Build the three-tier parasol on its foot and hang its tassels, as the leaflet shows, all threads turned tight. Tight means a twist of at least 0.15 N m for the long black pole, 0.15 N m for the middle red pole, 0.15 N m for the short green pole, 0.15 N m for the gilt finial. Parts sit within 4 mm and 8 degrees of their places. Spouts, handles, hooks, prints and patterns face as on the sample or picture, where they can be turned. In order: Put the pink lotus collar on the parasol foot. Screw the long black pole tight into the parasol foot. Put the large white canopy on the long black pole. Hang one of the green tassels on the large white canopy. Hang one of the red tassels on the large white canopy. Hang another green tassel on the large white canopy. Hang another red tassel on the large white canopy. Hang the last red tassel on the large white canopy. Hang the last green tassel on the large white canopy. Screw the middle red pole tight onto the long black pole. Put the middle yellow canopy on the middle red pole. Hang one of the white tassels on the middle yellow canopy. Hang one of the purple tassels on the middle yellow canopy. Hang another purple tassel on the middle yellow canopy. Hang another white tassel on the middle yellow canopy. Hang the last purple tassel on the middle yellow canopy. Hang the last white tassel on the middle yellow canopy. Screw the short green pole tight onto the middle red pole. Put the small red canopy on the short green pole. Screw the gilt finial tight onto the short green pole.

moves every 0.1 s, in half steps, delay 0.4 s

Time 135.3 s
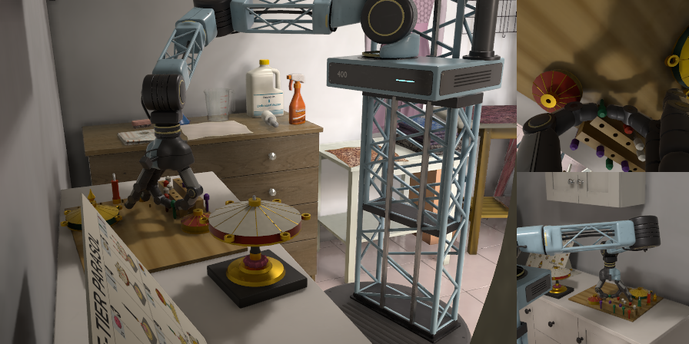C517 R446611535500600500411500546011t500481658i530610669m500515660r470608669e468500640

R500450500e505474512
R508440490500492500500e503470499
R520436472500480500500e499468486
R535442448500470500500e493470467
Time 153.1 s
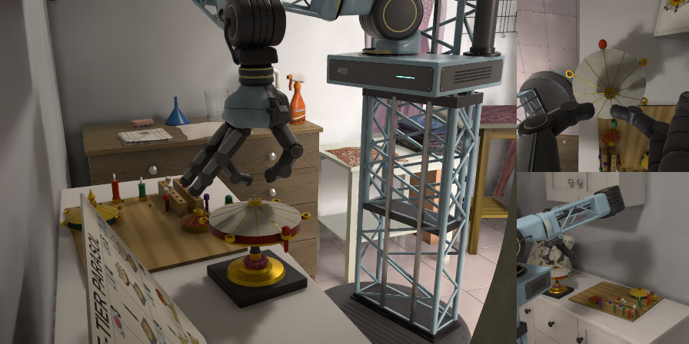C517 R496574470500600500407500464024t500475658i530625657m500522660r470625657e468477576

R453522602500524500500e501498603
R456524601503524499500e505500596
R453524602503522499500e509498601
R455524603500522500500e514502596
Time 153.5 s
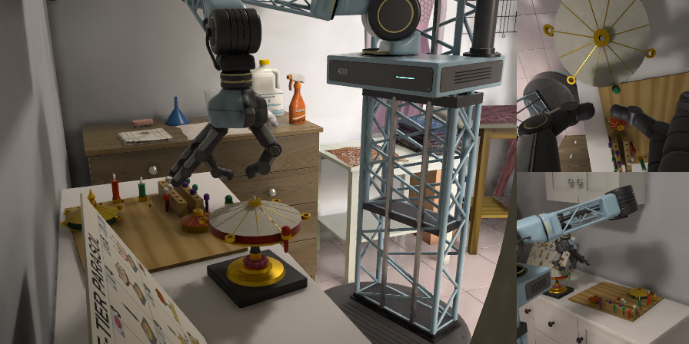C517 R487578491500600500402500480024t500475658i530625657m500522660r470625657e465477597

R455524603500522500500e518498596
R455522603500524500500e522500594
R453522602500524500500e525500591
R455524603502522501500e527504592
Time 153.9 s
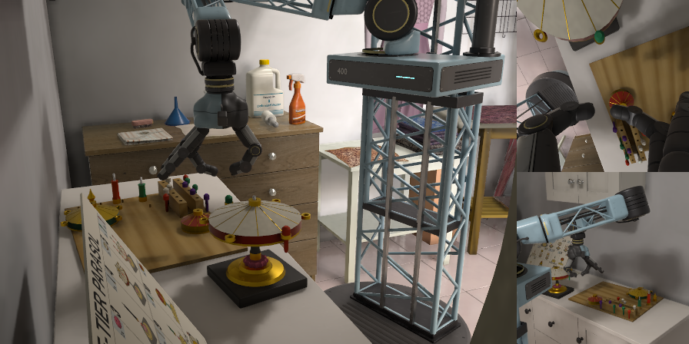C517 R478583512500600500400500497024t500475658i530625657m500522660r470625657e466476618

R455522603502522501500e530504587
R456522601501522498500e534502584
R453524602501524498500e536504581
R453524602500524500500e538504580
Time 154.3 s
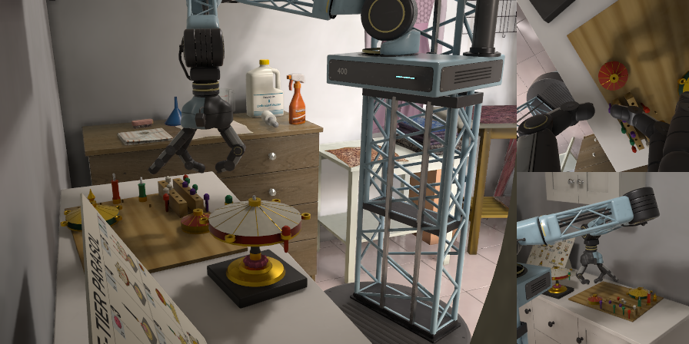C517 R468588533500600500401500513024t500475658i530625657m500522660r470625657e470476638

R453524602502522501500e538506576
R458528598502520501500e536510568
R460536590502518501500e532516558
R469538570500514500500e522518539
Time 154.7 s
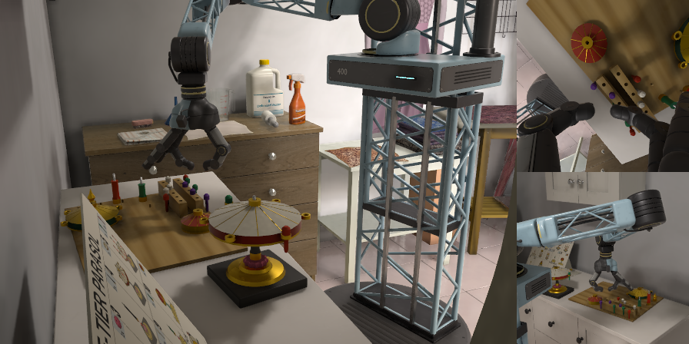C517 R459593554501600500404501529024t500475658i530625657m500522660r470625657e477477656

R481538542500510500500e511518522
R493528517502506501500e500514504
hold
R500502500
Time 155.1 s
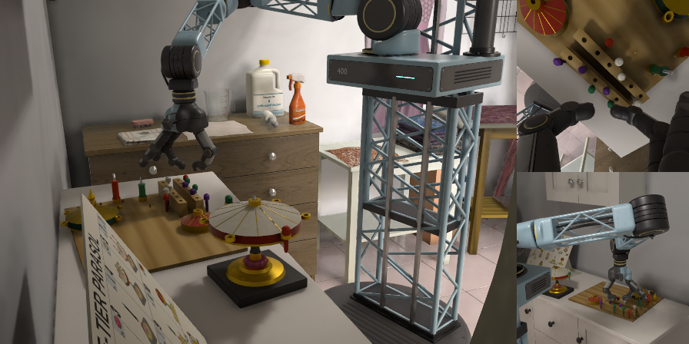C517 R451599573501600500409501542024t500475658i530625657m500522660r470625657e484480670

R501498498499500502500
hold
R500500500
hold
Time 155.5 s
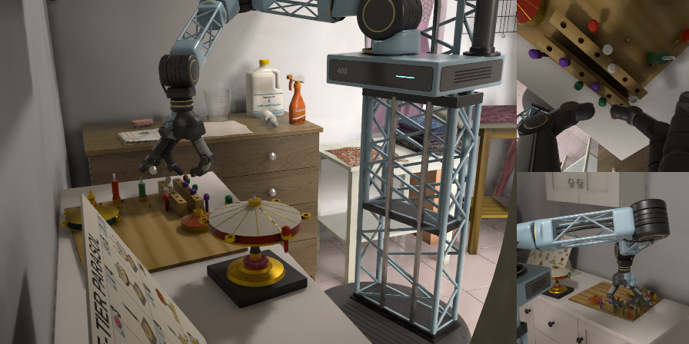C517 R449604577501600500411501545024t500475658i530625657m500522660r470625657e486483673

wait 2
R498508499
R497518496
R497522496
R498518499
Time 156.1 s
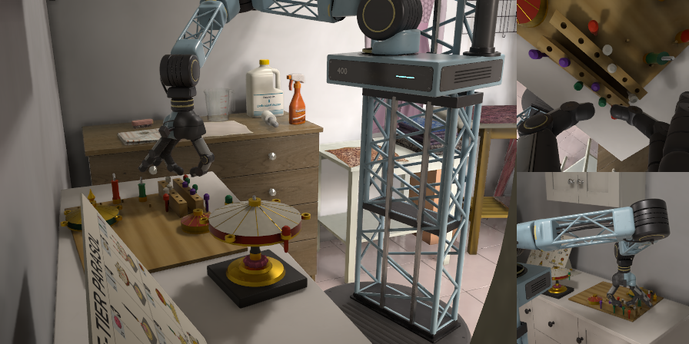C517 R449604577500600500411500545024t500475658i530625657m500522660r470625657e486483673

R499512502
hold
R501500498
Rt500502500m500498500
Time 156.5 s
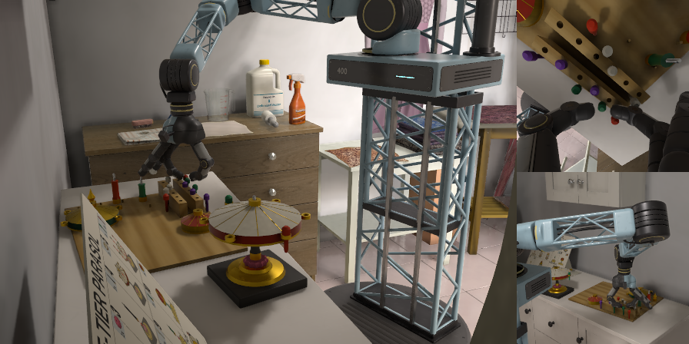C517 R449607576500600500411500545024t500475658i530625657m500522660r470625657e485484672

Rt500506500m500495500
Rm500495500
Rm500494500
Rt500503500m500494500
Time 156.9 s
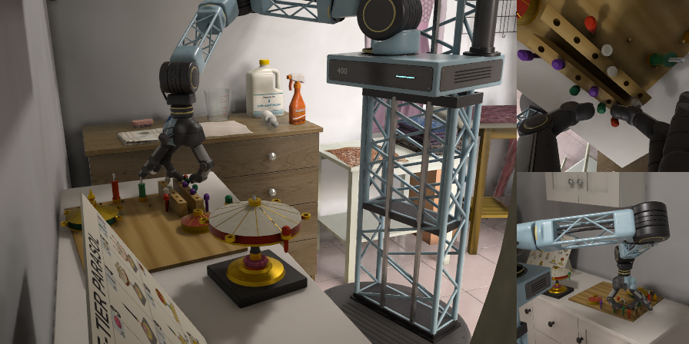C517 R449608576500600500411500545023t500475658i530625657m500522660r470625657e484485672

Rt500503500m500494500
Rt500499500m500499500
Rt500500499i500499501m500497498r500498502
Rt500501498i500495504m500496497r500494505
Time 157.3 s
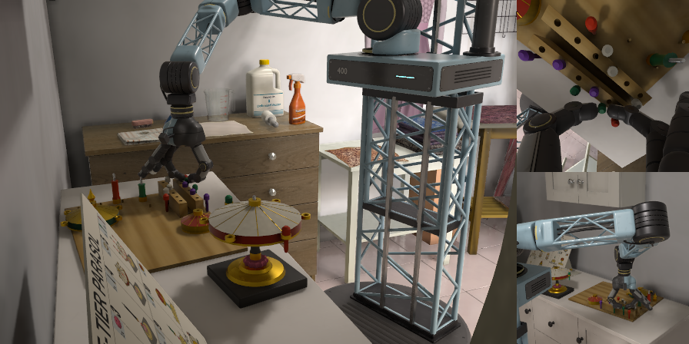C517 R449608576500600500411500545012t500480658i530625657m500516661r470625657e484485672

Rt500503498i500493506m500495497r500493506
Ri500493506m500497499r500493506
Ri500492506r500492506
Rt500503499i500495504r500495504
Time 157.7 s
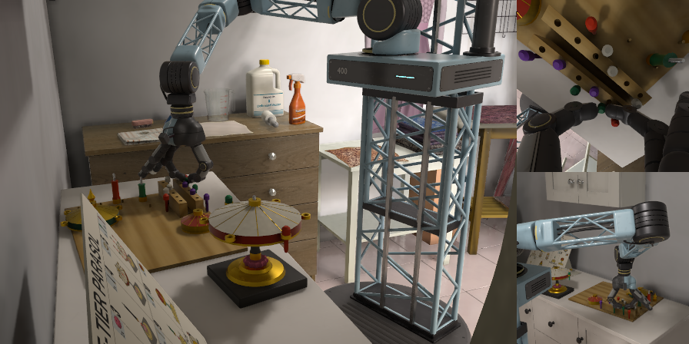C517 R449608576500600500411500545010t500480658i530624658m500513660r470624658e484485672

hold
Rt500502500
R500496500i500502498r500502499
R500490500e502500501
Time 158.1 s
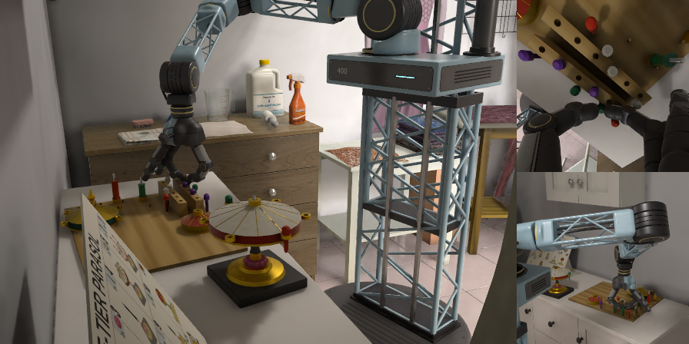C517 R449608576500600500411500545007t500481657i530614666m500512660r470614666e484485672

R500480500t500502499m500497499r500502498e504494502
R500468500i500498501e508482507
R499454502i500496503e511470508
R504440489e506462497
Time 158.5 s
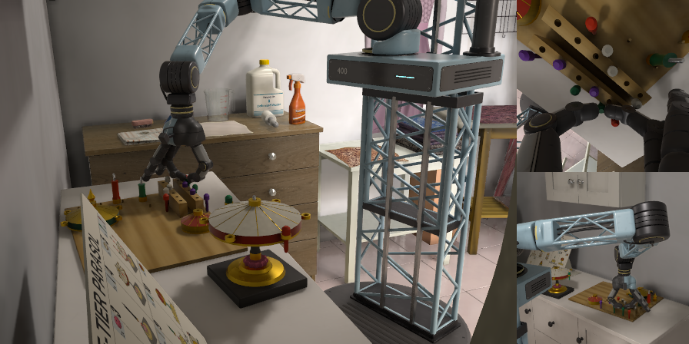C517 R449608576500600500411500545007t500482658i530614666m500512660r470614666e485485672

R509426466e498460483
R518432434e484460462
R526454407501500498500e465480435
R531472389e454492418
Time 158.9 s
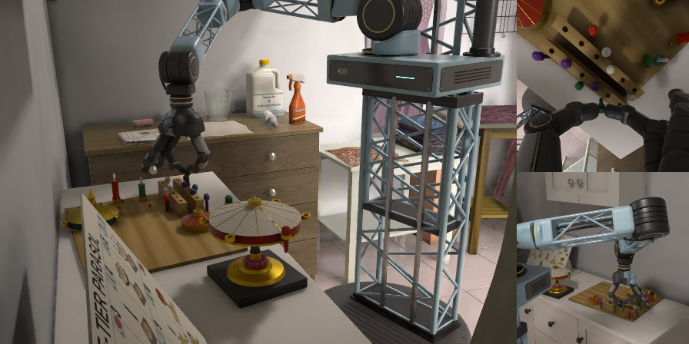C517 R449600576500600500411500545007t500482658i530613667m500512660r470612668e486482673

R529478384e453496411
R531478385e457496408
R533478386e460496406
R533480386e464496403
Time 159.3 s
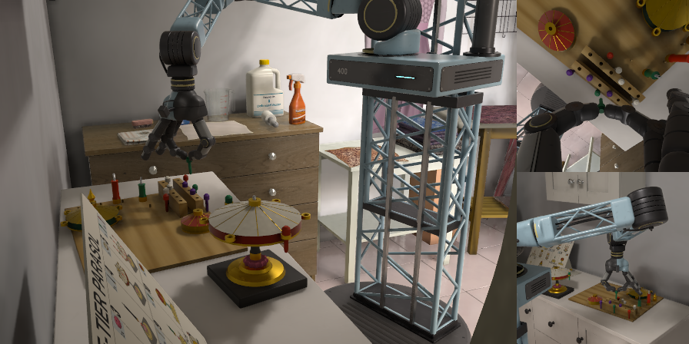C517 R453589562500600500411500545007t500482658i530611668m500512660r470611668e483474666

R533478386t500503499i500499500m500496499e468500405
R530478387e471502402
R530478387i500499500e476500398
R531478385t500502499m500497498e480500398
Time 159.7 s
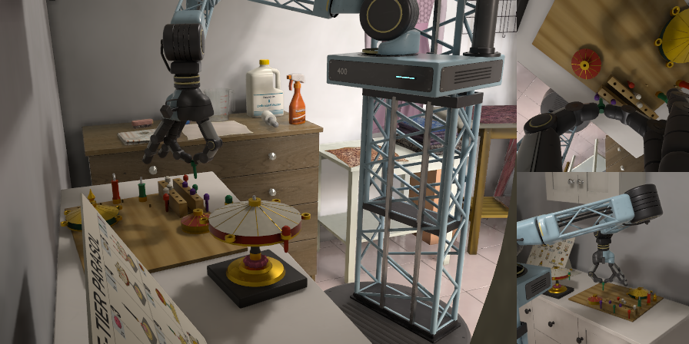C517 R459584538500600501411500545007t500482658i530611668m500512660r470611668e474473647

R533478386e484504396
R533478386e488502396
R530480387e494500394
R530478387e498502394
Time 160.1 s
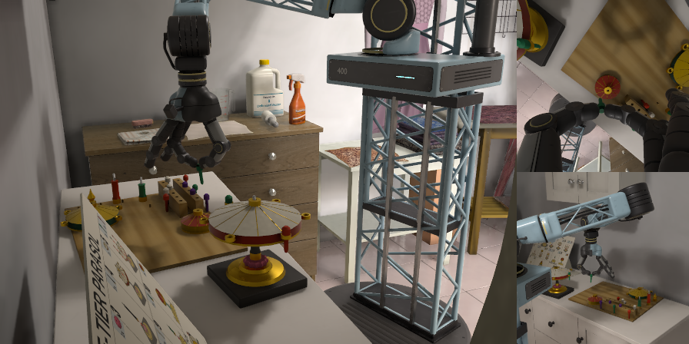C517 R465580515501600501411500545007t500482658i530610668m500512661r470611668e468473627

R532478387e503504394
R533478386e508504393
R531478385e513504393
R531482385e517508393
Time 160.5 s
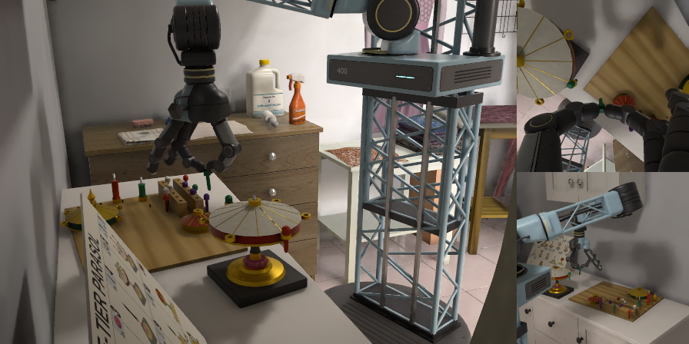C517 R471575492501600501411500545007t500482658i530610668m500512661r470611668e466473605

R531490385e521514391
R531502389e524520393
R529510393e528522399
R523522417e523526419
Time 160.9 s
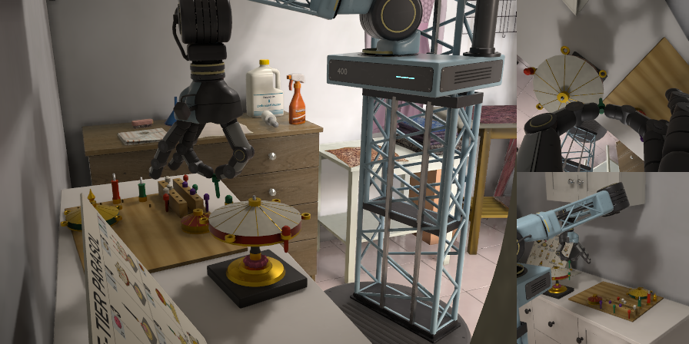C517 R478571469501600501411500545007t500482658i530610668m500512661r470611668e467474583

R513530450m500496498e513524455
R504528484i500499501r500504497e502520483
R501516498t500503498i500498502m500495497e499510497
Rt500503499i500498501m500496498
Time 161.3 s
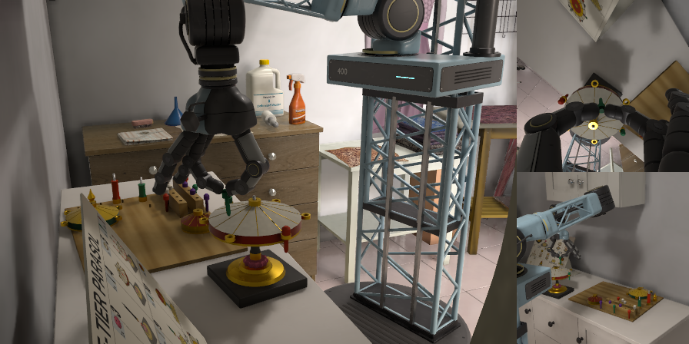C517 R484572446501600501411501545007t500482658i530610668m500512661r470611668e472478561

Ri500499500r500504497
Ri500501499
Ri500502499r500504497
R499500502
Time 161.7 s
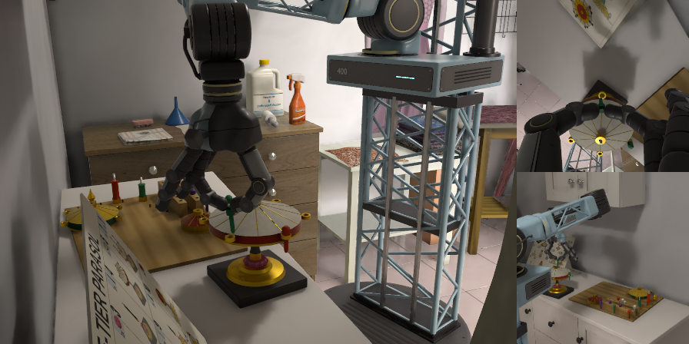C517 R485576442501600500411500545007t500482658i530609669m500512661r470612668e474482554

hold
hold
R500500500
hold
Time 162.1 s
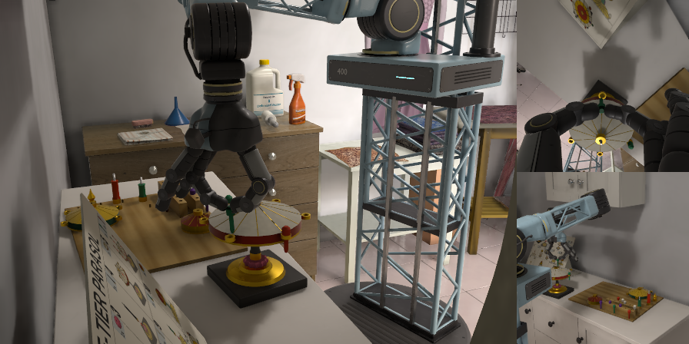C517 R485576442500600500411500545006t500482658i530609668m500512661r470615666e474482554

hold
R496502495
R493506492
R495514493
R498522499
R501528503
R502532501e497520496
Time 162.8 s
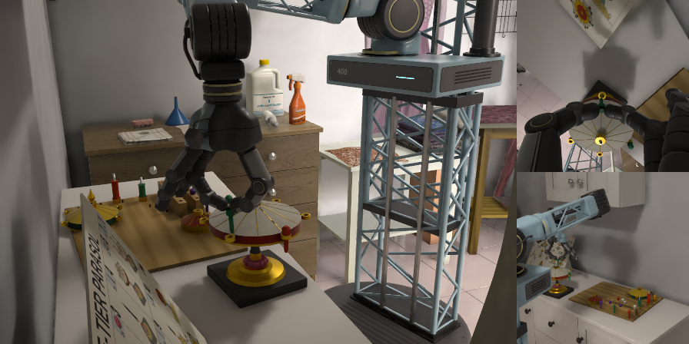C517 R485576442500600500411500545006t500482658i530610668m500512661r470616664e474482554

R503530499e498520495
R502524501e498514499
R499514502e499506502
Re499502502
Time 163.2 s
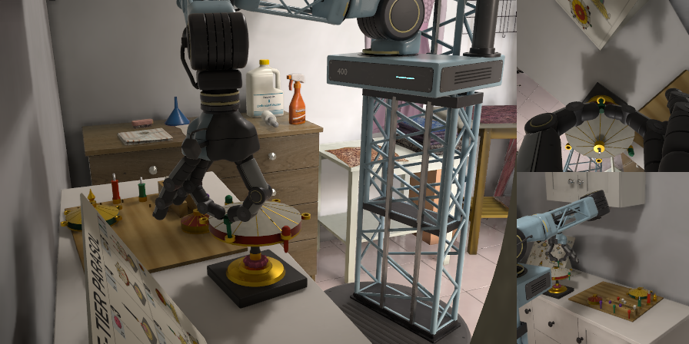C517 R484581441500600500411500545006t500482658i530610668m500512661r470616664e474485553

R500500500
hold
hold
hold
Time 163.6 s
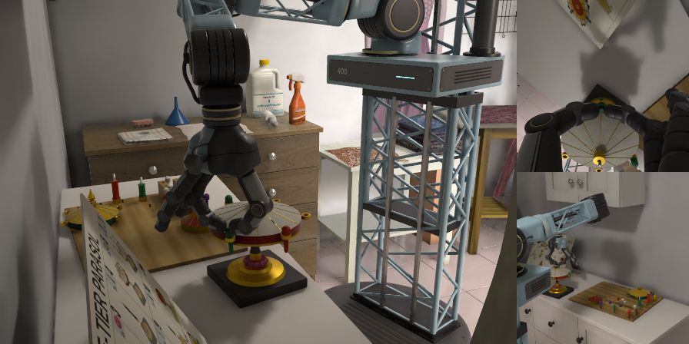C517 R484585441501600500411500545006t500482658i530610668m500512661r470616664e474487553

Rt500501499m500498499
R500498500500498500500t500500501m500499500
Rt500499500m500501500
R500500500500502500500
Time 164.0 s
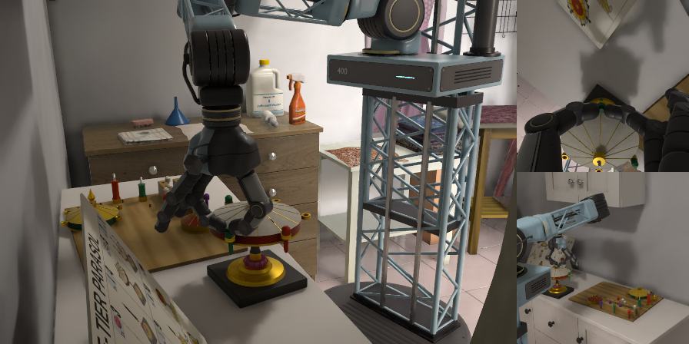C517 R484585441500600500411500545006t500482658i530610668m500512661r470616664e474487553

Rt500498500i500503498m500504500r500502498
Rt500495499i500509494m500507499r500505496
Rt500493499i500511492m500509499
Ri500510492r500508493
Rt500498500
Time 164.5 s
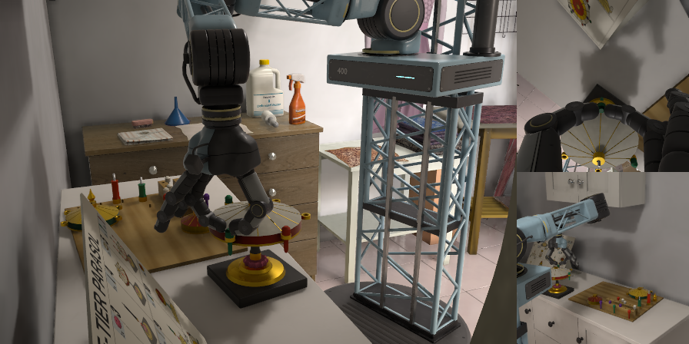C517 R484585441500600500411500545008t500482659i530610668m500512661r470616664e474487553

Ri500504496
R501490503r500504496
R498472508
R493462530500502500500i500501499r500505496e490476535
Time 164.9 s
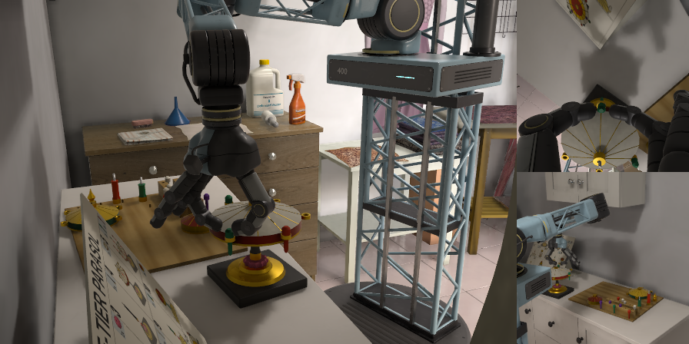C517 R484585441500600500411500546022t500476658i530620661m500521660r470620661e474487552

R483468564500506500500e479476564
R474482593500508500500r500503497e472476589
R469488606500508500500e472474601
R471496612501510498500e476478607
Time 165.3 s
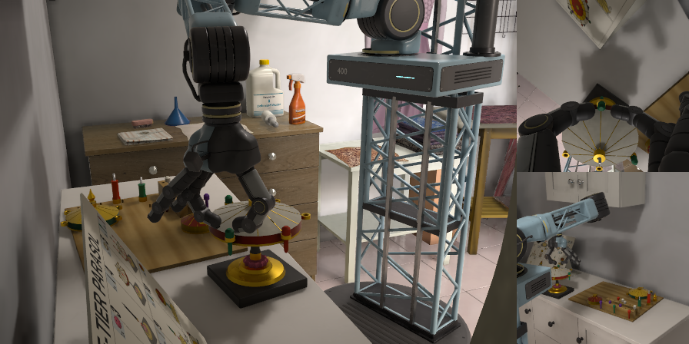C517 R484583442500600500411500546023t500476658i530624657m500522660r470621660e474485553

R471500612501510498500e481480606
R471502612501510498500e486484602
R472504610501510498500e490484602
R472510610501510498500e494488599
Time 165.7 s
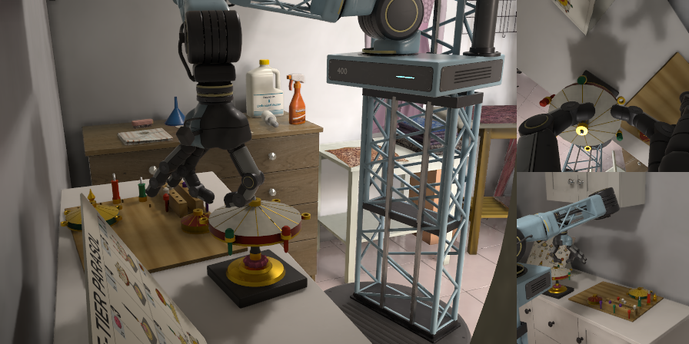C517 R480578458500600499413500550023t500476658i530624657m500522660r470625657e469480569

R472518610503508499500e497492597
R472522610503508499500e501496598
R470524609500510500500e504500600
R470522609500510500500e509496601
